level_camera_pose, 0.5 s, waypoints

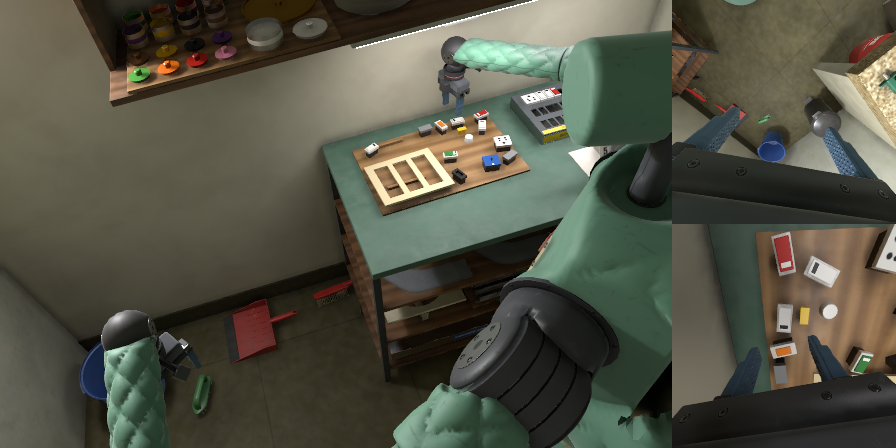R 251 1148 1450, -1 100 0, 47 0 -89, 62. L -456 982 441, 0 100 0, -65 0 -76, 110. Base. Camera 2076, -9 76 64, 99 12 0
R563787612499600500547500411062 L386745360500600500435500424110 B500500500

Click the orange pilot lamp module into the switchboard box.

R553791610499600500548500412062
